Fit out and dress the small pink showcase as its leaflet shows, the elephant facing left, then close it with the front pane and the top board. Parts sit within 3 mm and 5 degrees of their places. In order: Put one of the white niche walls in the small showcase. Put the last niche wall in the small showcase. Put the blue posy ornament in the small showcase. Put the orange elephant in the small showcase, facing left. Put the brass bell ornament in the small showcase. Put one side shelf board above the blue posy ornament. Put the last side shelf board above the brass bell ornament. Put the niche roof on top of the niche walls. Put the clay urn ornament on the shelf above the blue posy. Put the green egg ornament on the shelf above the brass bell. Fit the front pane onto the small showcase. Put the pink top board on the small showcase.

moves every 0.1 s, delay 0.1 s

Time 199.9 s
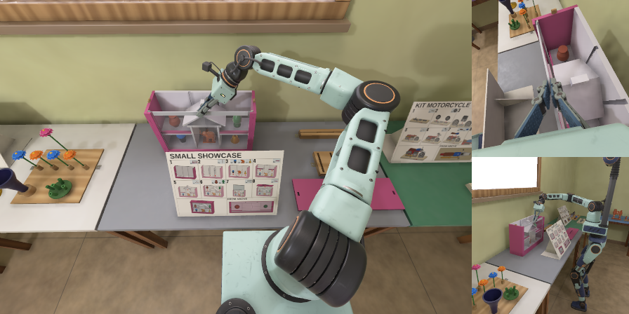C556 R463628392437577501500499600004e578575338

hold
hold
hold
hold
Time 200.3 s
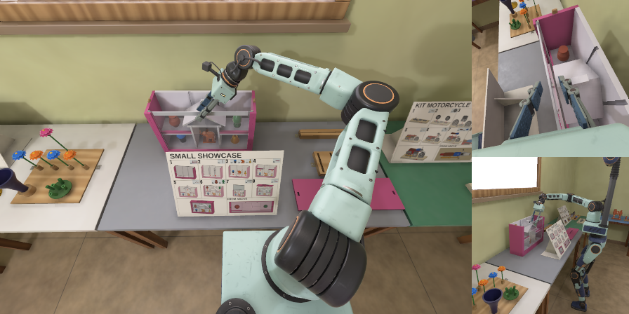C556 R463628392437577500499499600044e577575338

R501498500
R504488500
R506480500500502499500
R509483500501508499500
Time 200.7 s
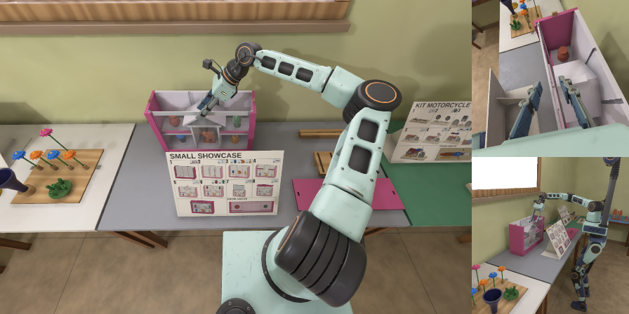C556 R464625392437577500500499600044e578574338

R512490499502513499500
R517492499502516498500
R522492500503518498500
R526491500504518498500
